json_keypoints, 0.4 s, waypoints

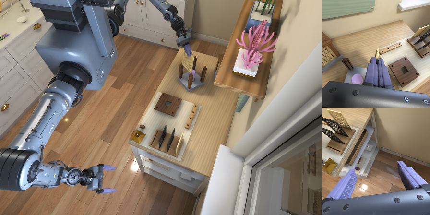R 212 -456 1062, 58 24 -77, 37 -93 -1, 94. L 452 414 1133, 54 -55 -64, -72 -70 0, 4. Base. Camera 507 -608 2045, -13 52 -84, 97 23 -2
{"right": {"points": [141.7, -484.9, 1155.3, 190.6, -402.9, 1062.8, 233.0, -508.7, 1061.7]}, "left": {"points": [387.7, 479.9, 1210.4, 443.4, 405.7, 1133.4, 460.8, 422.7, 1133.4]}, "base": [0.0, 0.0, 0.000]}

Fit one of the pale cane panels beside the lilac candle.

{"left": {"points": [387.7, 480.2, 1200.4, 445.0, 407.6, 1123.4, 459.3, 421.6, 1123.4]}, "base": [0.0, -0.1, 0.000]}
